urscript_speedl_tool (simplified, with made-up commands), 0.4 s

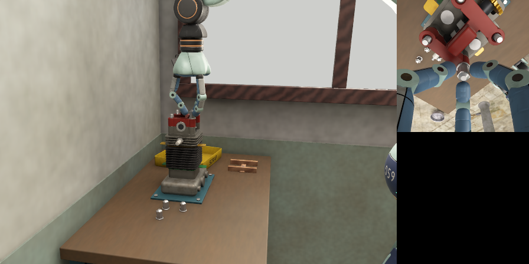R -15 176 930, 1 100 1, 100 -1 2, 19, tips 0 -18 147, 15 9 146, -15 9 147. Base. Camera 411, 0 25 97, 100 -1 0

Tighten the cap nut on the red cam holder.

speedl(in_tool([0.001, -0.001, -0.014, -0.01, 0.00, -2.00]), a=5)
rq_move(220)
set_thumb([0.000, 0.000, 0.000])
set_index([0.000, 0.000, 0.000])
set_middle([0.000, 0.000, 0.000])
set_base([0.000, 0.000, 0.000])
